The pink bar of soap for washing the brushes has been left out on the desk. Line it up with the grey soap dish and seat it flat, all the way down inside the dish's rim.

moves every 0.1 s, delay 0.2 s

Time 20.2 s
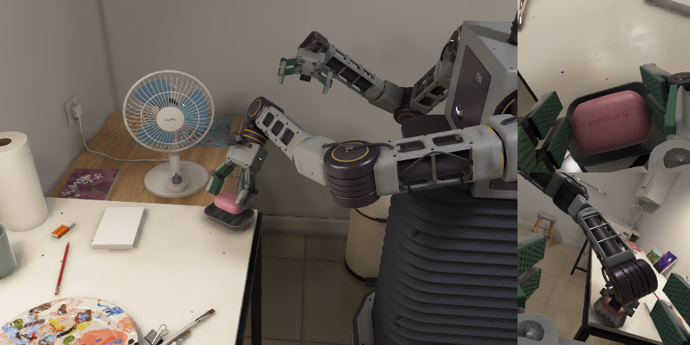C532 R531628569480506402403483518112e629677631 L482682510458570442419500559082e548628452

L500503498e499494503
L500503498e499494503
L500504498500501500500e499495503
L500503498e499495502
L500502498e499495503
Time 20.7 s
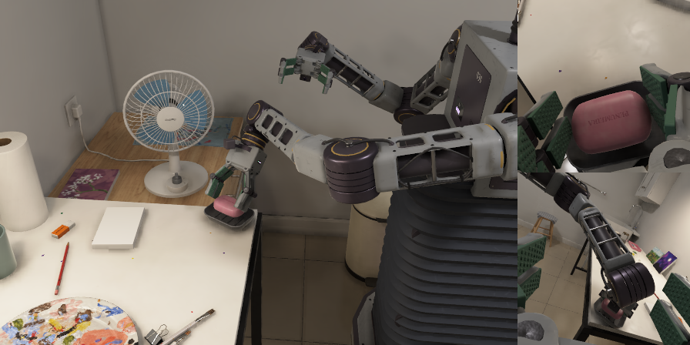C532 R531628569480506402403483518112e629677631 L481685509458570442419500559082e548625453

L500503498e500497502
L500503499e500498504
L501504499e501502502
L501503500e501503503
L501504499
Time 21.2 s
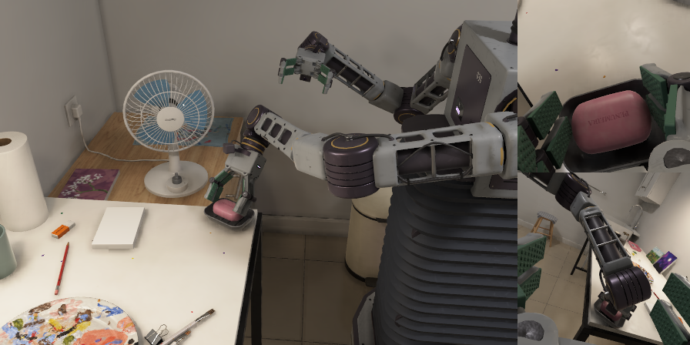C532 R531628569480506402403483518112e629677631 L481687509458570442419500559082e547624453

L501504499
L501498499
hold
hold
hold
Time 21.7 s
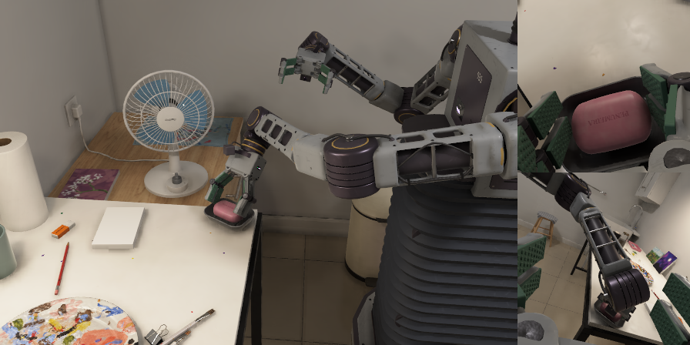C532 R531628569480506402403483518112e629677631 L481688509458570443419500559082e547624453

hold
hold
L501498499500500500514
L501499499500500500507
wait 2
L501498499501500500503
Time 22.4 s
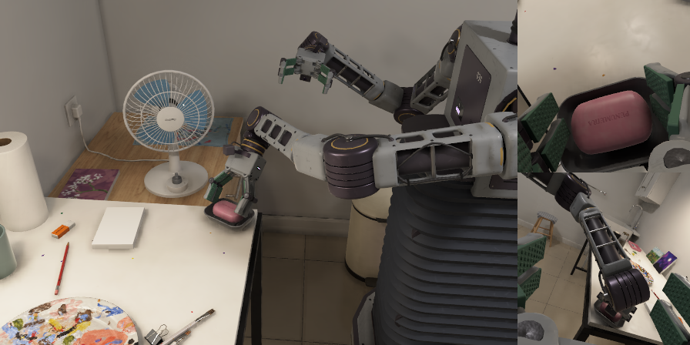C532 R531628569480506402403483518112e629677631 L481688509458570442419500559089e547624453

hold
L501497499500500500507
L501492499
L501486499500500500515
L503477498e498486497
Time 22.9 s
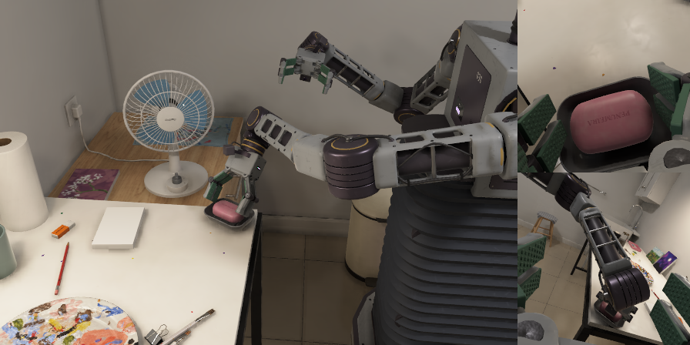C532 R531628569480506402403483518112e629677631 L481687509458570443419500559097e547624453

L505467497e496475498
L508460496e497465494
Re497499500 L513456494e498457492
L518459492e500455492
L521465490e503457491
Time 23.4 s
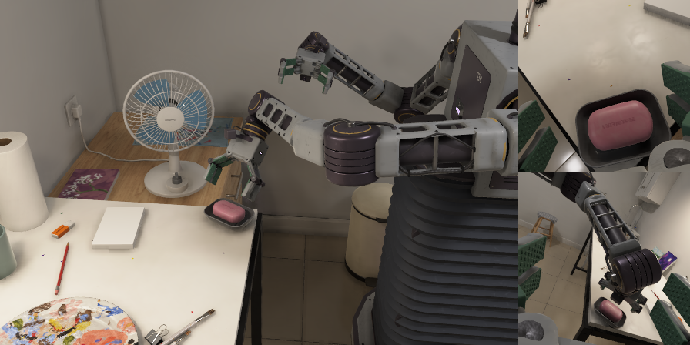C532 R531628569481506402403483518112e629677631 L483672508458570443420500560112e546608449

L521473491e504464494
L519481491e505471494
L516486493e504478497
L512491494e503486499
L507494496e502492500
